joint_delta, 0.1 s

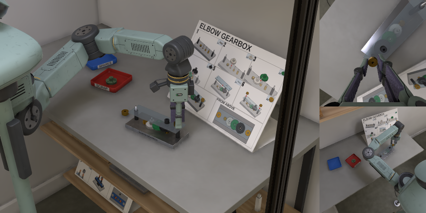R joints -12 100 77 104 77 100 136, 583 -316 84, 0 0 -100, 78 62 0, 24. Torso joints 619. Base. Camera -470 -1032 981, 67 50 -55, 59 -81 -2

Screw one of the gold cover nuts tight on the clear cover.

R502484488502512515716491 B500500500
